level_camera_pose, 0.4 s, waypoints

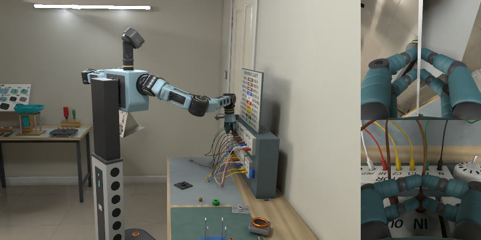R 307 489 1884, 8 100 0, -5 1 100, 0, tips 19 -4 109, 19 7 108, -19 9 109, -19 -10 109. L -458 354 2444, -20 97 -15, 78 25 58, 0, tips 19 4 129, 19 -9 129, -19 -9 130, -19 3 129. Base. Camera 713, 0 21 98, 100 -1 0
R577622721508600500495501600000t500500500i500500500m500500500r500500500 L385588861480597485578525558000t500500500i500500500m500500500r500500500 B500500500

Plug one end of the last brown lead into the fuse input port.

R578622721508600500495501600000t500506495i500491493m500490493r500510493 L386588861480597485578525558000t500481488i500534473m500537470r500467474
